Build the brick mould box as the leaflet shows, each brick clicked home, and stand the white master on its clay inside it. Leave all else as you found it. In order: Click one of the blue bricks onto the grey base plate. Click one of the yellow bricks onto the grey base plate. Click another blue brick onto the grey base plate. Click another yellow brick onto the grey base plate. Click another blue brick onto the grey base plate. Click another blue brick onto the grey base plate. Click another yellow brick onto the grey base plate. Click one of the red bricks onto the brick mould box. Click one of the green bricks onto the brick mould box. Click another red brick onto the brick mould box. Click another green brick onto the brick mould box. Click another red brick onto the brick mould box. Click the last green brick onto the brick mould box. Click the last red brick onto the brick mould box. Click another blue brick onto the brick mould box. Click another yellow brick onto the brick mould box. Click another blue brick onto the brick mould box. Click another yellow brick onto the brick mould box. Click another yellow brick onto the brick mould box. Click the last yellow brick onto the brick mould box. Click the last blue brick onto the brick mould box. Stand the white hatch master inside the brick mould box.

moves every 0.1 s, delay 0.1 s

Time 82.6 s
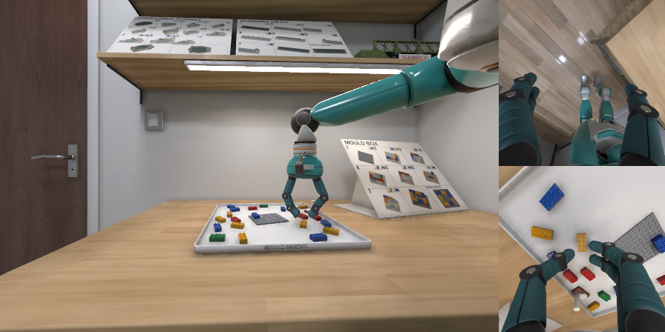C500 R533526363499600501409499541021t500481645i512519647m488518646e597452325 L403483267500600500569500572126t500575645i512426647m488426647e386434195 E454500

hold
R499502499
R499503498500499500500
R499504498
R499505499500499501500
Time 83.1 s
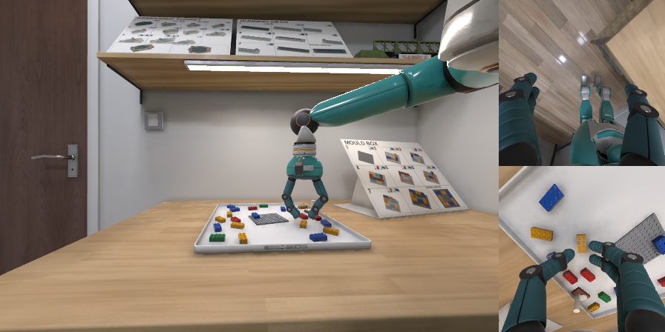C500 R533527362499600501408499540021t500481645i512519647m488518646e597452325 L403483267500600499569500572126t500575645i512426647m488426647e386434195 E454500

R499508499
R500510500
R500509500
R500507500
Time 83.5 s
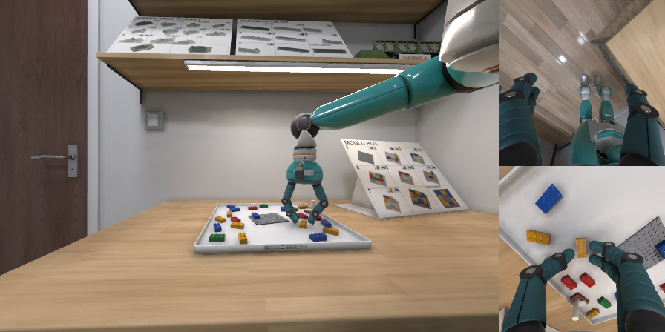C500 R533531362499600501408498539021t500481645i512519647m488518646e596452325 L403483267500600499569500572126t500575645i512426647m488426647e386434195 E454500

R500504500
hold
hold
R500501500t500503501i500495500m500496500
R500499500t500504500
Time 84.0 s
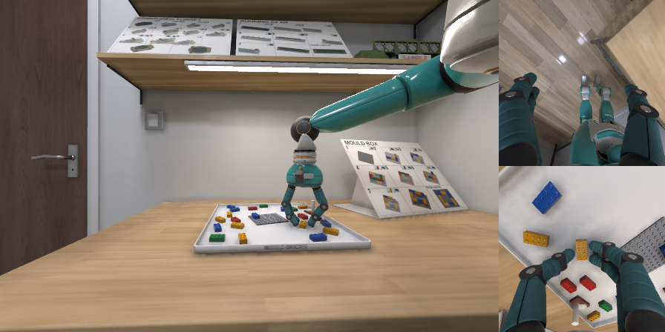C500 R533532362499600501408498539021t500481645i512519647m488518646e596452326 L403484267500600500569500572126t500575645i512426647m488426647e386434195 E454500

Rt500504500i500495500m500496500
R500500500500500500500t500505500i500495500m500495500
Rt500501500i500494500m500495500
Rt500501499i500498499m500499499
Rt500505498i500496498m500497499
